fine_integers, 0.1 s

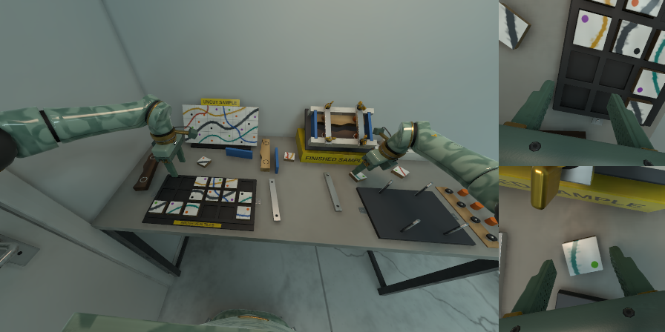R 623 -409 49, 22 12 -97, 40 -92 -2, 64. L 534 296 103, -1 -1 -100, -100 0 1, 64. Base. Head 5 46. Camera 139 6 536, 69 6 -72, 8 -100 0
62257,-40933,4916,-29855,-6192,-3740,6395,53370,29589,10302,22171,-22069,-88,6394,0,0,0,796,8030

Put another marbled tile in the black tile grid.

62210,-40946,4155,-29818,-6320,-3725,6395,53372,29597,10288,22169,-22067,-90,6394,4,4,0,807,8029
